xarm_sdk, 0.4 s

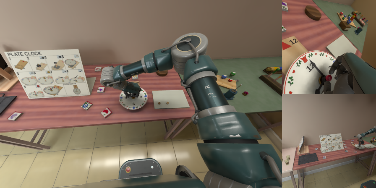R 500 12 61, 0 1 -100, 25 -97 -1, 10, tips 18 29 106, 18 64 107, 7 44 69, -10 42 60, -22 39 55. Base. Head -5 52. Camera 129 -7 542, 62 -5 -79, -8 -100 0
arm.set_servo_cartesian([499.7, 12.2, 61.3, -179.7, -0.1, 14.3])
arm.set_gripper_position(86)
arm.move_thumb(17.8, 29.4, 106.5)
arm.move_index(17.6, 63.9, 107.5)
arm.move_middle(6.6, 44.3, 69.2)
arm.move_ring(-10.0, 41.8, 60.1)
arm.move_little(-21.8, 39.1, 55.0)
base.move(0.0, 0.0, 0.0)
head.move(-4.7, 51.7)

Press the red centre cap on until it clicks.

arm.set_servo_cartesian([500.3, 12.4, 72.3, -179.7, -0.1, 14.3])
arm.move_thumb(17.8, 29.2, 106.5)
arm.move_index(17.7, 64.5, 107.5)
arm.move_middle(6.6, 44.0, 73.4)
arm.move_ring(-9.9, 40.7, 65.5)
arm.move_little(-21.8, 40.2, 58.0)
base.move(0.0, 0.1, 0.0)
